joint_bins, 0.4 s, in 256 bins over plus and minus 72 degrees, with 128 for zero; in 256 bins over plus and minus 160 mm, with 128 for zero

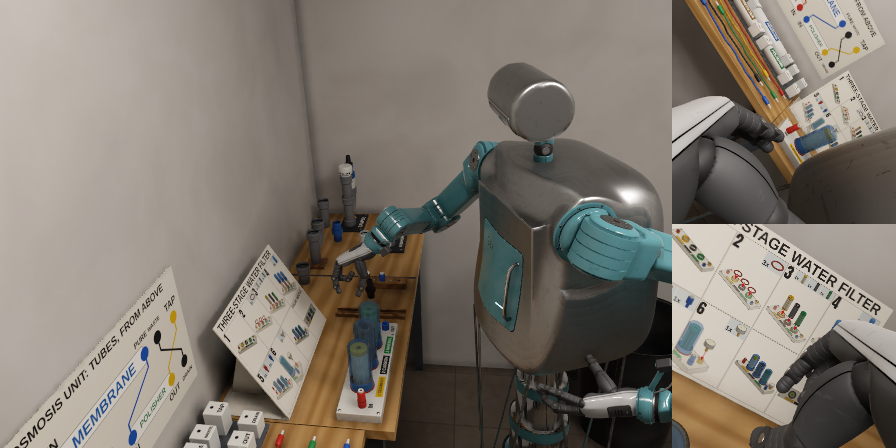R joints 15 44 -28 132 11 -89 73, 427 -250 209, 16 16 -98, 89 -44 7, 23, tips 15 20 124, 16 73 125, 6 44 74. L joints -66 -13 38 121 118 -82 -12, 63 203 218, 24 -97 3, -91 -22 34, 96, tips 15 12 123, 21 -106 124, 4 -106 125. Torso joints 419. Base. Camera 588 1044 1017, -10 -90 -42, -98 15 -9

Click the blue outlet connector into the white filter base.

98 151 161 124 143 151 145 61 128 128 128 128 128 128 128 128 128 128 128 128 128 128 128 128 255 128 128 128 128 128 128 128 128 128 128 128 128 128
